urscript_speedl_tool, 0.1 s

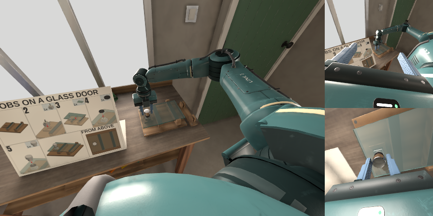R -85 429 420, 0 100 1, 96 -1 27, 39. L -337 63 -18, 47 18 87, 87 9 -49, 110. Base. Head -28 44. Camera 507, 0 69 72, 100 0 0

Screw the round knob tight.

speedl(in_tool([0.000, 0.000, 0.000, -0.01, 0.00, -0.05]), a=5) # right
rq_move(166) # right
speedl(in_tool([0.000, 0.000, 0.000, 0.00, 0.00, 0.00]), a=5) # left
rq_move(0) # left
set_base([0.000, 0.000, 0.00])
set_head([0.00, 0.00])
